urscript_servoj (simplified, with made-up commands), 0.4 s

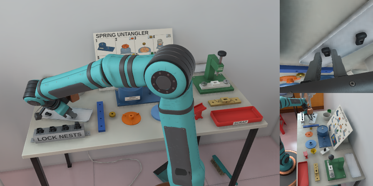R joints -47 6 111 -31 78 123, 538 339 25, 23 -50 -84, 91 42 0, 22. Base. Camera -351 371 771, 74 -30 -60, -38 -93 0
servoj([-0.8133, 0.1082, 1.9389, -0.5465, 1.3653, 2.1403])
rq_move(205)
set_base([0.000, 0.000, 0.0000])

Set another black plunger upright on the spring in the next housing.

servoj([-0.8133, 0.1098, 1.9435, -0.5484, 1.3581, 2.1409])
